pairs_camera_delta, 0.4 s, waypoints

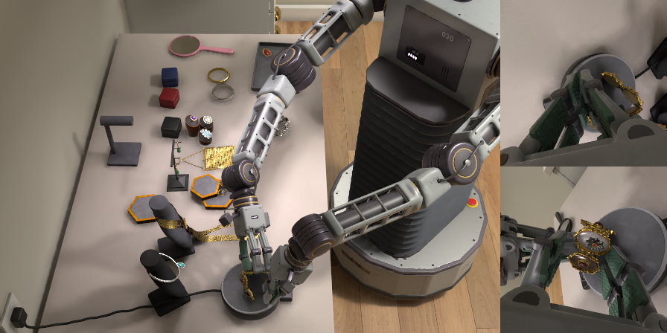R 19 247 1549, 19 96 -21, -36 26 90, 57. L 49 302 1522, -38 66 65, -92 -22 -31, 4. Camera 1432, -2 -65 -76

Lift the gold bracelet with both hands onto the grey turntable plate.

R: position x=-12 y=-40 z=+24 rotation rx=+2.7 ry=+4.3 rz=-0.6 | L: position x=-10 y=-10 z=-2 rotation rx=-10.0 ry=+10.1 rz=+2.0 grip=-4
